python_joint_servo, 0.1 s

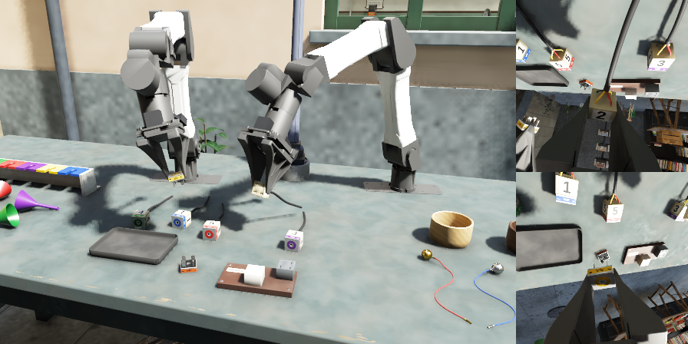R joints 8 9 90 60 77 2, 411 -212 948, 32 28 -91, -19 96 22, 28. L joints 52 16 95 30 105 17, 370 -45 911, 58 -32 -75, 49 87 0, 30. Camera 1189 46 1246, -93 -11 -34, -12 99 0
right.servo_j([0.132, 0.160, 1.564, 1.045, 1.338, 0.028])
right.gripper.move(0.028)
left.servo_j([0.905, 0.281, 1.658, 0.523, 1.829, 0.305])
left.gripper.move(0.030)

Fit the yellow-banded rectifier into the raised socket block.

right.servo_j([0.159, 0.125, 1.547, 1.075, 1.280, 0.008])
right.gripper.move(0.018)
left.servo_j([0.913, 0.190, 1.777, 0.393, 1.813, 0.202])
left.gripper.move(0.020)
